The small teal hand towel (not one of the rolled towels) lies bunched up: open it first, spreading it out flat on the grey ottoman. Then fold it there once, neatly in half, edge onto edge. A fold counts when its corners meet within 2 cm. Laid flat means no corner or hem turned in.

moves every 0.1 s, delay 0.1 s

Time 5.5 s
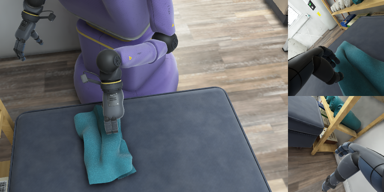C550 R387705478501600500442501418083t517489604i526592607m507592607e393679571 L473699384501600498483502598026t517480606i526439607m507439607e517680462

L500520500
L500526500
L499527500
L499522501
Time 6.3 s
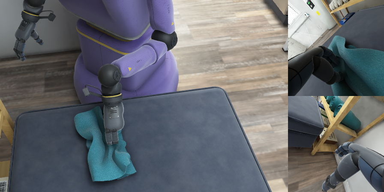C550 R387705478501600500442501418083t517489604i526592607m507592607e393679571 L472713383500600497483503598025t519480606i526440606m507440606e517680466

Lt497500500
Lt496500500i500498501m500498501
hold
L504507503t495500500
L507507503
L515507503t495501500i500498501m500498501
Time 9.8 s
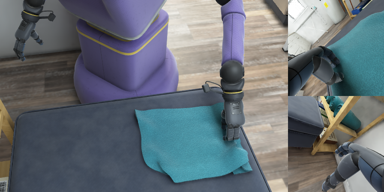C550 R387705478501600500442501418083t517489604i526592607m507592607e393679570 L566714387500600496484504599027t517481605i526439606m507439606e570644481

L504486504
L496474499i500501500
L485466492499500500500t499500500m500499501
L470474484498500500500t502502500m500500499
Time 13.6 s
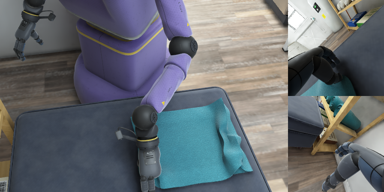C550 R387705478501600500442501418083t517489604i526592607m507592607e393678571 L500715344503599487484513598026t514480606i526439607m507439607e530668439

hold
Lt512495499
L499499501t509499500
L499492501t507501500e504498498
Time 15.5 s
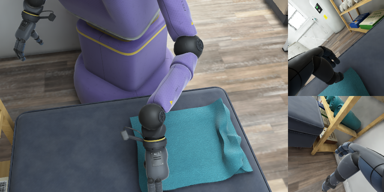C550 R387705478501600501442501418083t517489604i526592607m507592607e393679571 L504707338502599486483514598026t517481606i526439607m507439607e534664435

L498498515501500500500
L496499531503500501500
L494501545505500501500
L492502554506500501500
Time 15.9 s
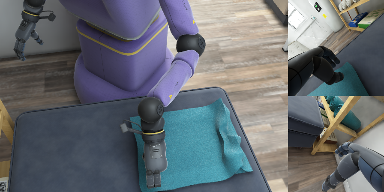C550 R387705478501600501442501418083t517489604i526592607m507592607e393679571 L503707347502599489483511598026t517481606i526439607m507439607e536665439

L492504556506500501500
L493507550505500501500
L495515534504500500500
L497520519502500500500
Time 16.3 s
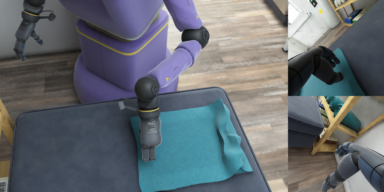C550 R387705478501600501442501418083t517489604i526592607m507592607e393679571 L500711369500600497483503598026t517481606i526439607m507439607e542668453

L496516507e496503503
L492509500
L479505496
L465504493i500499500
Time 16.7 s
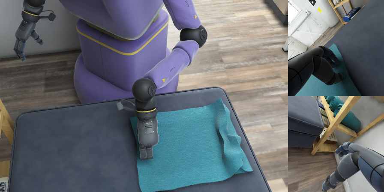C550 R388705478501600500442501418083t517489604i526592607m507592607e393678571 L498716371501600497483503598026t513482605i526440606m507440606e541670456

L457504492t505499500
R500499500 L455504492i500498501m500498501
L455504492t507499501
L454504492t507499501
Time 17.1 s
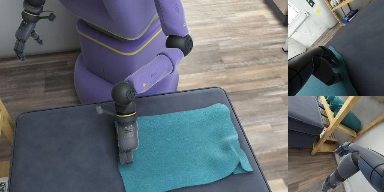C550 R387705478501600500442501418083t517489604i526592607m507592607e393679571 L481716367501600498482503598025t513480605i526440606m507440606e528674450

L454504492t507499501i500498501m500498501
L454504493t508500501i500498501
L455504493m500498501
L454504492t508501500
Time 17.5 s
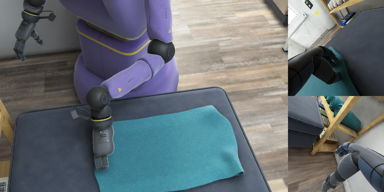C550 R387705478501600500442501418083t517489604i526592607m507592607e393679571 L463716363501600498482503598025t515479606i526439607m507439607e513675444

L454504492
L454505493e463490484
L454504493e467486479
L456504493t506501500e466484480
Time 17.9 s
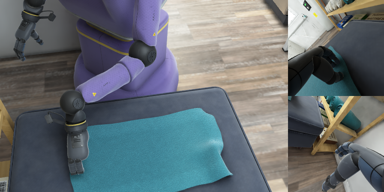C550 R387705478501600500442501418083t517489604i526592607m507592607e393679571 L445716359501600498482503598026t517480605i526439607m507439607e497673438

L463504494e467485486
L471504496
L483504499m500499500
L492504501t504501500i500499500
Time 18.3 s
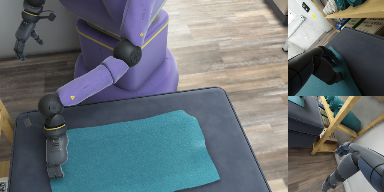C550 R387705478501600500442501418083t517489604i526592607m507592607e393679571 L432716356501600498482503598026t518481605i526439607m507439607e485667432

hold
hold
L492504501t503500501
L486504499
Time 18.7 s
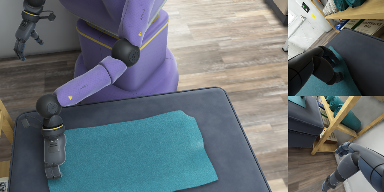C550 R387705478501600500442501418083t517489604i526592607m507592607e393679571 L431716356501600498482503598027t518481605i526439606m507439606e484666431

L477504496t501498500i500502500m500501500
L472504494t501494499i500505499m500503500
L474504495t502492499i500506499
L482504497t503495499i500503499
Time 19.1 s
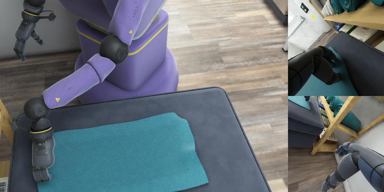C550 R387705478501600500442501418083t517489604i526592607m507592607e393679571 L422716353501600498483502598023t514479605i526441606m507441606e475661429

L490503500t504497500i500502500
Lt504498500i500501500
Lt504499501i500500501
hold
L499502502t504500501
L499494502t504505501i500495501m500494501
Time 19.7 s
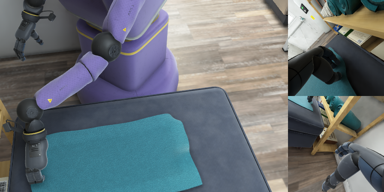C550 R387705478501600500442501418083t517489604i526592607m507592607e393679571 L419716352501600498483502598019t513477605i526443606m507443606e470656427

L502484503t504514501i500485501m500485501
L513475505t502520500i500480500m500480500
L526471508t501517500i500484500m500484500
L540481513e544522505
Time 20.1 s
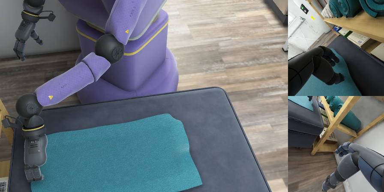C550 R387705478501600500442501418083t517489604i526592607m507592607e393679571 L420710353500600498483502598043t516488606i526430607m507430607e474660428

L551492516e553522508
L557498518e555520513
L557498519e553515517
L556498519e552511518
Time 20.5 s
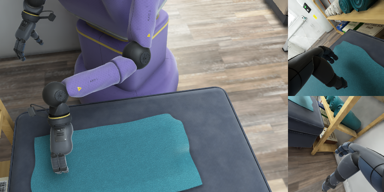C550 R388705478501600500442501418083t517489604i526592607m507592607e393679571 L440706359500600498483502598062t517499606i526422607m507422607e495669432

L557498518e551507518
L557498518e551502519
L556498518
L556498519
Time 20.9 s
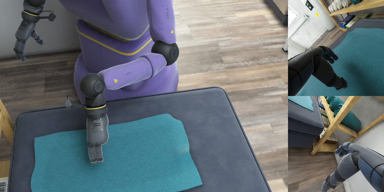C550 R387705478501600501442501418083t517489604i526592607m507592607e393679571 L465705367500600498483502598062t517499606i526422607m507422607e519673441

L556499519
L556499518
L557498518
L557498518
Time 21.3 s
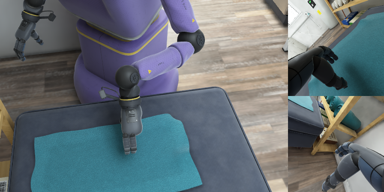C550 R388705478501600500442501418083t517489604i526592607m507592607e393679571 L489705375500600498483502599062t517499606i526421607m507421607e540669452

L556498518e540475529
L556499519e536473530
L552499518
L541498514
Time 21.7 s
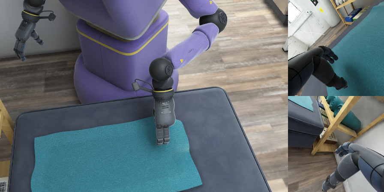C550 R388705478501600500442501418083t517489604i526592607m507592607e393678571 L513705382500600498483502599062t517499606i526421607m507421607e559658466

L528498510
L514499505
L505499502
hold
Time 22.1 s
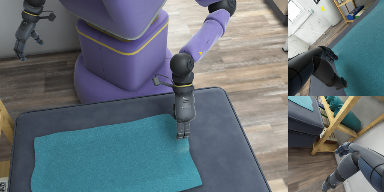C550 R388705478501600500442501418083t517489604i526592607m507592607e393678571 L526705387500600498483502599062t517499606i526421607m507421607e565652474

hold
L501509502
L501519503
L501523503
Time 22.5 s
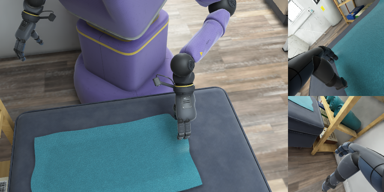C550 R388705478501600500442501418083t517489604i526592607m507592607e393678571 L527706387500600498483502599062t517499606i526421607m507421607e564652474

L502522502
L501517502
L500511502
hold
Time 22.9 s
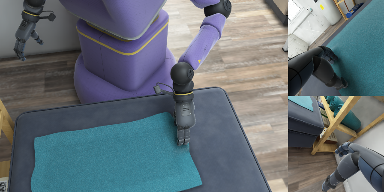C550 R388705478501600500442501418083t517489604i526592607m507592607e393678571 L527716387500600498483502599062t517499606i526422607m507422607e561656476

L500505502t501495501i500504500m500502500
Lt501490501i500508500m500504500
Lt501488501i500508500m500504500
Lt501488500i500508499
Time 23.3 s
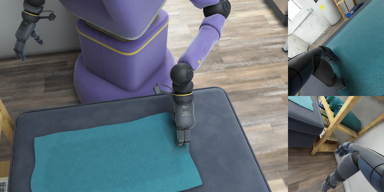C550 R387705478501600500442501418083t517489604i526592607m507592607e393678571 L527716387500600498483502599062t516500606i526423607m507423607e561656475

Lt502482500i500511499m500505500
L501504502t502480499i500512498m500505499
Lt502479499i500512499m500506500
Lt502480498i500512498m500505499
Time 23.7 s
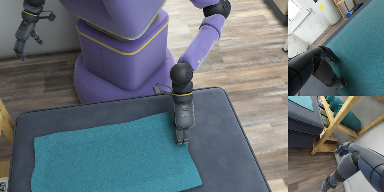C550 R387705478501600500442501418083t517489604i526592607m507592607e393678571 L527716387500600498483502599051t516495606i526428606m507428606e561656475

Lt502480497i500512498m500506499
Lt502480497i500512498m500506500
Lt502480497i500512498m500506500
Lt502483497i500512498m500506500
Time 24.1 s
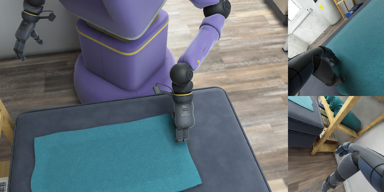C550 R387705478501600500442501418083t517489604i526592607m507592607e393679571 L527716387500600498483502599033t516484605i526436605m507436605e561656475

Lt502485497i500512498m500506500
Li500512497m500506499
Lt502485496i500511497m500506499
Lt502484496i500512497m500506499
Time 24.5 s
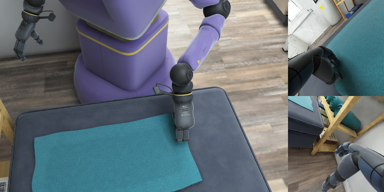C550 R387705478501600500442501418083t517489604i526592607m507592607e393678571 L527716387500600498484503599021t516478605i526441605m507441605e561656476

hold
L502503502t502484496m500505499
Lt502484496i500511497m500506499
Lt502483495
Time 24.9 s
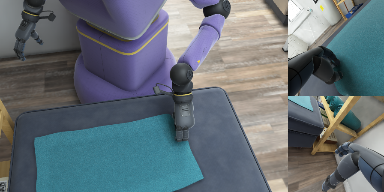C550 R387705478501600500442501418083t517489604i526592607m507592607e393678571 L527716387500600497484503599018t517477605i526444605m507444605e561656476

Li500512496m500506499
Lt502483495
L501502502m500506499
L501501502t503483495i500511496
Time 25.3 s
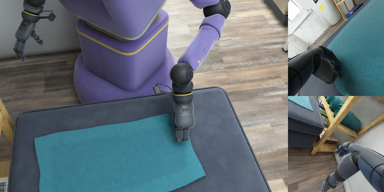C550 R387705478501600500442501418083t517489604i526592607m507592607e393678571 L527716387500600497484503599015t515476605i526446605m507446605e561656476

Lt503483495i500511496
L501500502t503483495m500505499
Li500511496
L501499501t504483495m500506499
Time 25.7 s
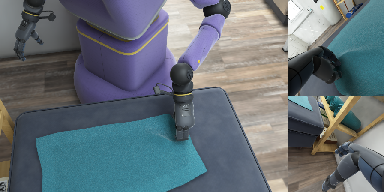C550 R387705478501600500442501418083t517489604i526592607m507592607e393678571 L527716387500600498483502599012t515474605i526447606m507447606e561656476

Li500512495m500506498
Lt504483494m500506498
L501498502t502489496i500510496m500504499
hold
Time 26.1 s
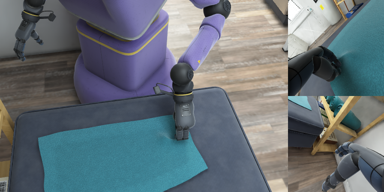C550 R387705478501600501442501418083t517489604i526592607m507592607e393678571 L527716387500600498483502599000t517466603i526451605m507451605e561656476

L500498501
Lt501489496m500504499e501499496
L500495501t501488496i500510496
L500490501m500505499
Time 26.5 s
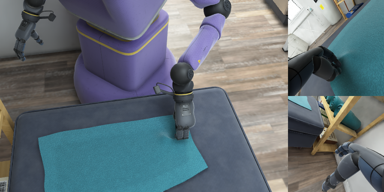C550 R388705478501600500442501418083t517489604i526592607m507592607e393679571 L527716387500600498483502599000t518466603i526452605m507451605e562655476

L500482500m500505498
L500475498t501487495i500511495
L499469495m500506498
L498466491
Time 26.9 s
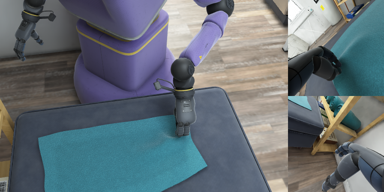C550 R388705478501600500442501418083t517489604i526592607m507592607e393679571 L527709387500600498483502599000t518466604i526452606m507452606e564653475

L497470490
L497477491i500511495
L499485495
L500493499t500486495
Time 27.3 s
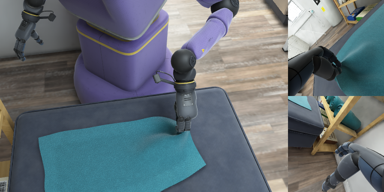C550 R388705478501600501442501418083t517489604i526592607m507592607e393679571 L526697383500600498483502599000t519466604i526453606m507453606e566650470

hold
hold
Li500512494m500506497
Lt500486494
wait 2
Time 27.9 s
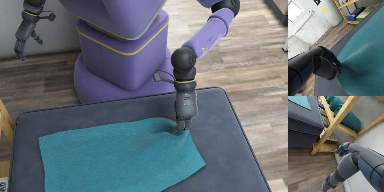C550 R388705478501600501442501418083t517489604i526592607m507592607e393679571 L526696383500600498483502599000t519466604i526453606m507452606e566649469

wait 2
L500499500
L501501496e500499493
L501504491e499499488
L502509484
L502514481
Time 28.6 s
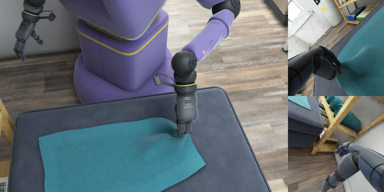C550 R388705478501600500442501418083t517489604i526592607m507592607e393679571 L526698380500600498483502599000t519466604i526453606m507452606e566649467

L502518482
L502520485
L501521489
L501520493
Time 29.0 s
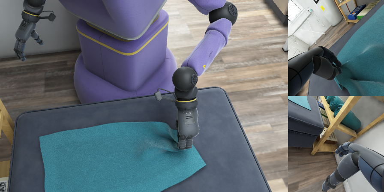C550 R388705478501600501442501418083t517489604i526592607m507592607e393678571 L527707372500600498483502599000t519466604i526453606m507452606e563652461

L501516496
L501510499
L500504500
L500501501
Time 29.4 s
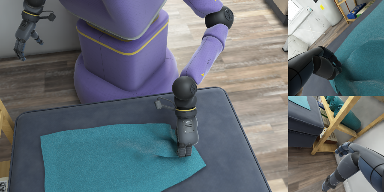C550 R388705478501600500442501418083t517489604i526592607m507592607e393678571 L528713370500600498483502599000t520465604i526452606m507452606e560655460

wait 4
Lt499487495i500511495m500506498
Lt498496498i500504497m500500499
Lt497508501i500493500m500492500
Lt497515501i500487500m500487500
Lt496517502i500487500m500487500
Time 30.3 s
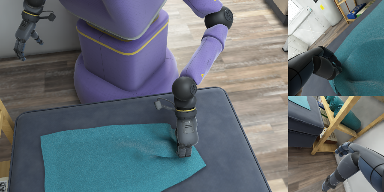C550 R388705478501600501442501418083t517489604i526592607m507592607e393678571 L527713370500600498483502599000t520465604i526451606m507451606e560655460

Lt497515501i500489500m500490500
Lt499507500i500496500m500497500
Lt500501500i500500501
Li500502500
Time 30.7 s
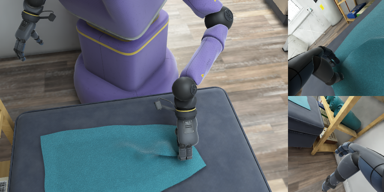C550 R388705478501600501442501418083t517489604i526592607m507592607e393679571 L528713370500600498483502599030t516482605i526437606m507437606e560655460

Lm500501500
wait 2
L500496501
L500489501
L500481504
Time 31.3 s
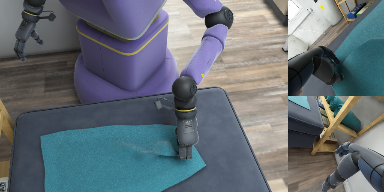C550 R388705478501600501442501418083t517489604i526592607m507592607e393678571 L528712370500600498483502599027t517481605i526439606m507439606e560655460

L501475511498500500500
L502475519496500499500
L504483530494500499500e508496533
L505492535493500499500e505498541
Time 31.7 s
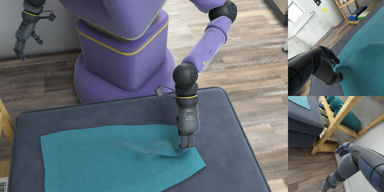C550 R388705478501600501442501418083t517489604i526592607m507592607e393678571 L528703376501600494483506598027t517481605i526439606m507439606e563652464

L505496530494500499500e501500536
L503497521495500499500e498501525
L502498510
hold
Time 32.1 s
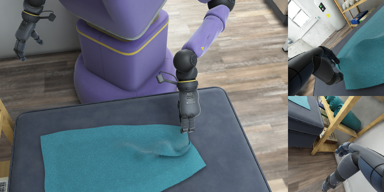C550 R388705478501600501442501418083t517489604i526592607m507592607e393679571 L530702387502599486483514598027t517481605i526439606m507439606e565651480

hold
hold
L501507500499500500500
L503516499498500500500
L504524498497499499500
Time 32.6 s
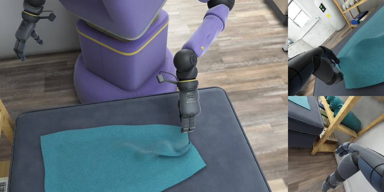C550 R388705478501600500442501418083t517489604i526592607m507592607e393679571 L530703387502599485483515597027t517481605i526439606m507439606e564652481

L504527498496500499500
L503522499
L502514502
L503506510
